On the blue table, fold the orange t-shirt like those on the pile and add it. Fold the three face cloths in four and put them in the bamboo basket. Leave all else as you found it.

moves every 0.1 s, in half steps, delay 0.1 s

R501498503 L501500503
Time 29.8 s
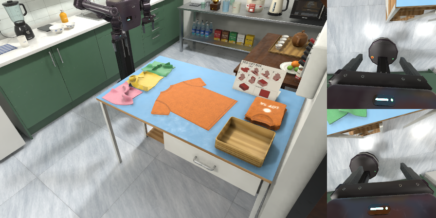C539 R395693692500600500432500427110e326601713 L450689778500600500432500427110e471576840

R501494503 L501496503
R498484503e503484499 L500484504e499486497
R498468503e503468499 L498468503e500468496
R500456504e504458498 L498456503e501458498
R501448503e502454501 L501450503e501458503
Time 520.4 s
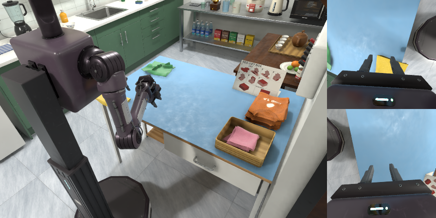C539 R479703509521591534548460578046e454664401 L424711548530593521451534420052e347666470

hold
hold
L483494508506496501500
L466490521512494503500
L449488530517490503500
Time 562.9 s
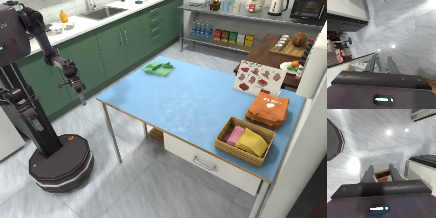C539 R315703461534591477575460448046e209664490 L366698507536574443460567563034e288666604

B469502493
B473501494
B478501495
B483501496
B488501497
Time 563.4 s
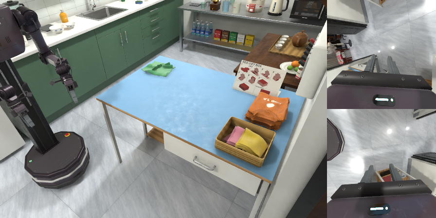C539 R299703469533591476574459446046e193664502 L351698514534574442462567564034e275666614

B493500498
hold
B499502500
B500507500
B500511500
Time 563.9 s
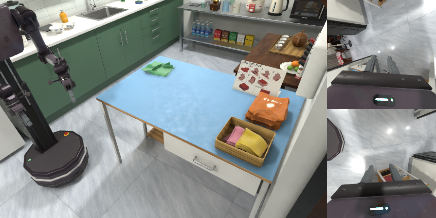C539 R297703471533592477574460446046e192664505 L349698515534575442462567564034e274666616

B499516500
B499521500
B499525500
B499528500
B499533500
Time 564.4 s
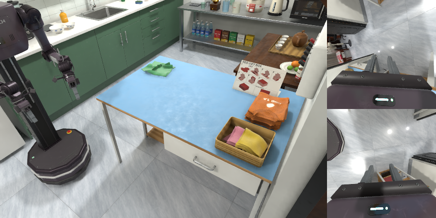C539 R303703480533591476574460446046e198664514 L355698525534574442462567564034e280666626

B499537500
B499540500
B499544500
B498548500
B498551500
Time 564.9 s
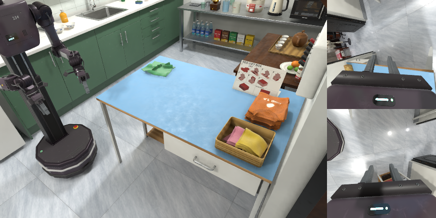C539 R315703498533591476574460446046e211664534 L367698542534574442462567564034e293666645

B498554500
B498557500
B498559500
B498562500
B498563500
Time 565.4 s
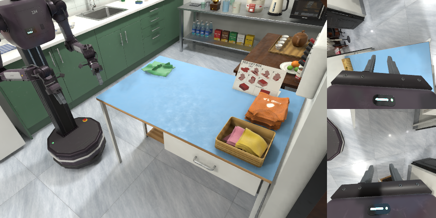C539 R332703524533591476574460446046e229664560 L384698568534574442462567564034e311666672

B498565500
B498566500
B498568499
B498569499
B498570500
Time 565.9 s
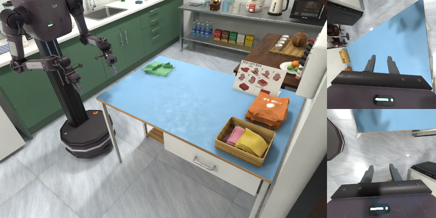C539 R353703554533591476574460446046e249664591 L405698599534574442462567564034e332666702

B498569501
B498569500
B498569500
B497568500
B497566500
